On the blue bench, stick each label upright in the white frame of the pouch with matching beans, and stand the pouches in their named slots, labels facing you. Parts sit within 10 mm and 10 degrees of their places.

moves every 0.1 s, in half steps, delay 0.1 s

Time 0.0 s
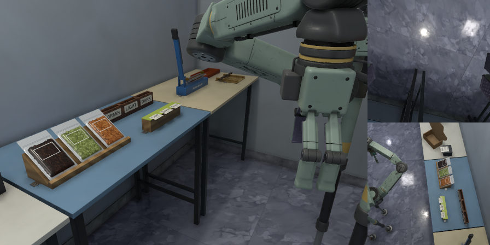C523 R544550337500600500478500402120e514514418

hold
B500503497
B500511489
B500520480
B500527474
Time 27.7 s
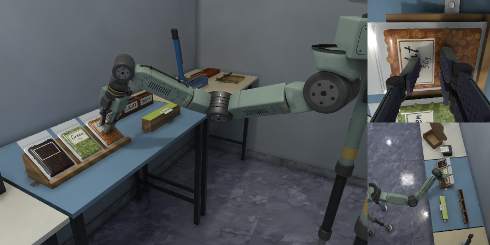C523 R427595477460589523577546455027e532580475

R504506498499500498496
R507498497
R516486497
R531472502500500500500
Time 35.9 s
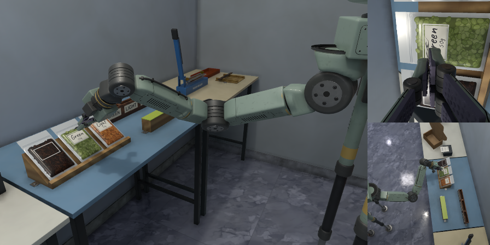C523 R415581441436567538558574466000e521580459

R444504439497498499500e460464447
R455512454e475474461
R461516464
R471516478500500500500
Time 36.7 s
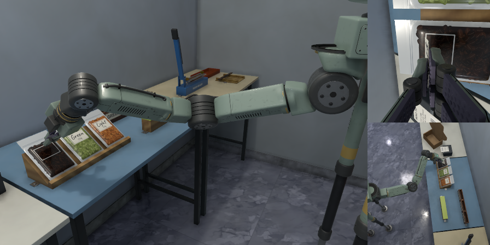C523 R401585426437568537559573466000e513573446

R497504503
R491508504497500499500
R483512507
R481516510499500498500
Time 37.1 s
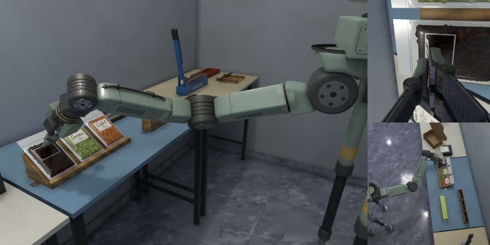C523 R399586427438569536560572465000e513572445

R488522507494500492500
R498524501489500483500
R502528499486500478500
R502526499488500477500
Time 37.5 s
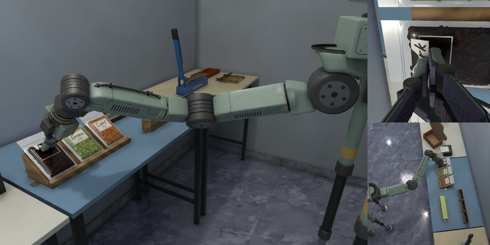C523 R397591428444576532566565461000e511570443

R499522498490500482500
R498518501493500490500
R496514502
R495510504499500498500
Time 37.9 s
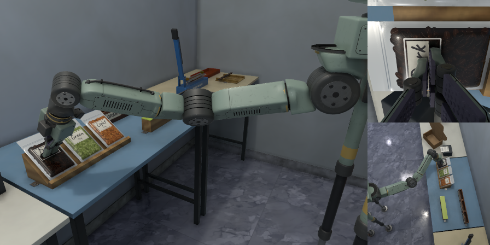C523 R397595428453584527572554457000e509566438

R495510504
hold
hold
R497510503500500500510
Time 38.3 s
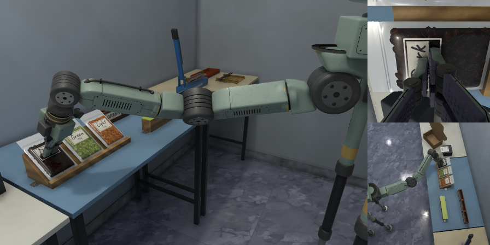C523 R397595428454584527573554457000e509565438

hold
R497510503499500498524
R497510503
R499512503498500494500
